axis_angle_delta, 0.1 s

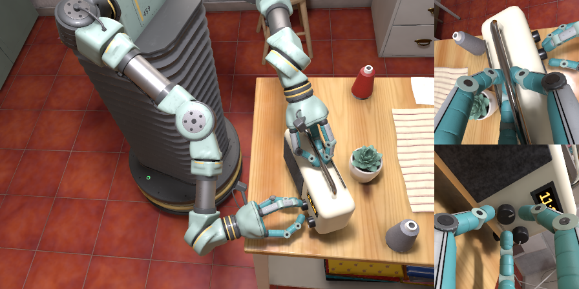R 649 -347 75, 77 64 1, 56 -67 49, 34, tips 0 -25 146, 22 13 146, -22 12 146. L 672 -262 193, 53 -47 -71, -69 -73 -3, 0, tips 0 11 145, 4 -5 145, -4 1 144. Camera 723 -705 965, -32 43 -84, 90 42 -12

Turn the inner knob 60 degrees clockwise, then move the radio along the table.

right position: 0.6 0.7 0.0; rotation: 0.42 0.91 -0.02 0.8; gripper: 3.3; thumb: 0.0 0.2 0.0; index: -0.1 -0.1 0.0; middle: 0.1 -0.1 0.0
left position: -0.1 0.0 0.3; rotation: -1.00 -0.01 0.01 0.1; gripper: 2.2; thumb: 0.0 -2.1 -1.3; index: -2.5 1.6 -2.2; middle: 2.5 1.1 -2.0
